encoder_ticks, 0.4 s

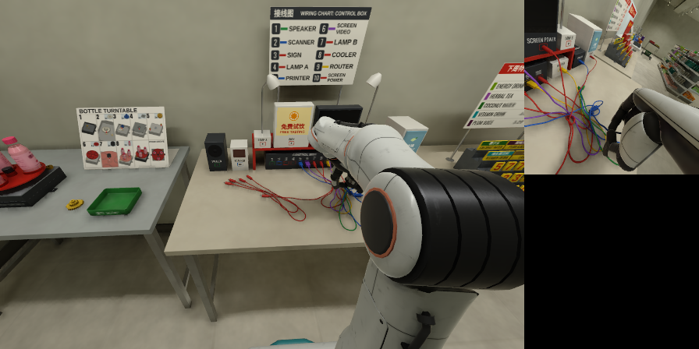R joints 7 7 103 -62 75 80, 596 -188 117, 13 0 -99, 3 -100 1, 0, tips 25 57 155, 27 73 157, 10 64 89, -14 61 79, -31 60 72. Torso joints 341. Base. Head -3 37. Camera 28 151 622, 80 -4 -60, -5 -100 0
2122,2127,3222,1344,2896,2960,0,25,57,155,27,73,157,10,64,89,-14,61,79,-31,60,72,341,0,0,2048,2015,2468

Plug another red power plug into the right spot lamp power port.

2090,2139,3241,1323,2954,3054,0,25,67,150,28,63,151,10,64,88,-15,61,80,-30,60,72,341,0,0,2048,2015,2468
